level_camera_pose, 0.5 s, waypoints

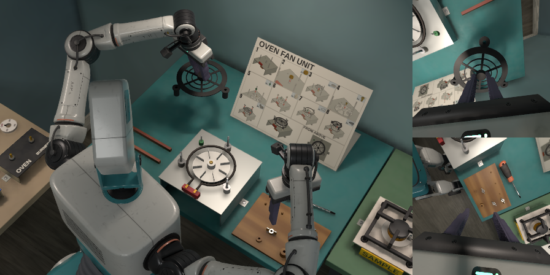R 226 1362 814, 0 100 0, 94 0 35, 70. L -3 1360 1333, 19 96 18, -68 0 73, 28. Base. Camera 2419, 1 79 62, 100 -1 0
R556841454500600500594500535070 L499840583519596518432500573028 B500500500

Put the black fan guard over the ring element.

R556841453 L502838565526597501494500600000
